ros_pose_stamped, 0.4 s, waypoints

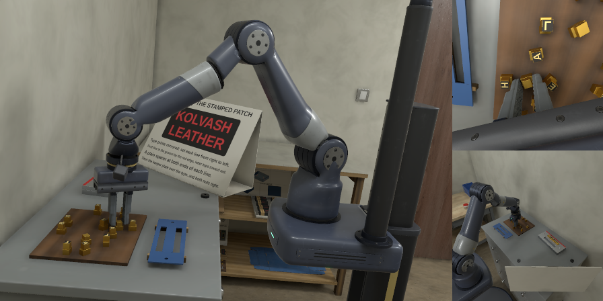R 562 196 986, 0 0 -100, 89 46 1, 18. Base. Camera 377 1059 1379, -5 -97 -23, -99 2 11
pose: {position: {x: 0.5620, y: 0.1958, z: 0.9857}, orientation: {x: 0.519, y: 0.855, z: 0.003, w: 0.000}}
gripper: {position: 0.0180}
base: {forward: 0.0000, left: 0.0000, turn_left: 0.000}

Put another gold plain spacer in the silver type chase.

pose: {position: {x: 0.5621, y: 0.1957, z: 0.9826}, orientation: {x: 0.519, y: 0.855, z: 0.002, w: 0.000}}
gripper: {position: 0.0077}
base: {forward: 0.0000, left: -0.0001, turn_left: 0.000}
